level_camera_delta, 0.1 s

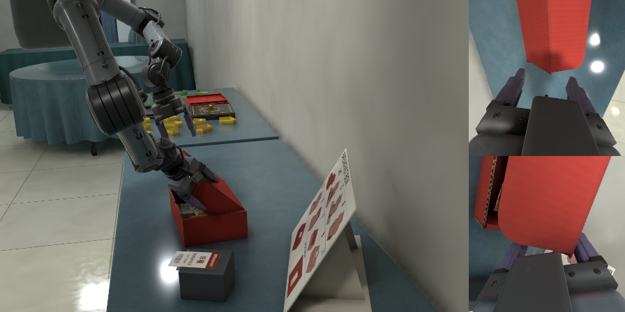R -102 547 1410, 50 72 48, 43 -69 58, 77. L -190 445 1647, 31 95 -4, -95 31 1, 77. Base. Camera 1479, -1 30 95, 100 4 0

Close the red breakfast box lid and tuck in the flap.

R500500499500500500499 L510502466500488515500 B500500500
